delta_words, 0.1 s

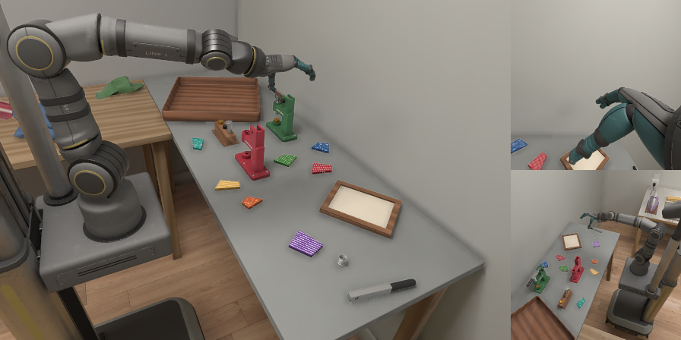R 94 285 776, 39 76 53, 92 -38 -12, 81, tips 13 -10 103, 18 89 104, 3 90 105. Base. Camera 1473, 2 58 81, 100 -3 0

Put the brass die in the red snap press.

R left 60 up 27 away 222 tipaway 5 ccw 19 tipright 12i500500500 B500500500
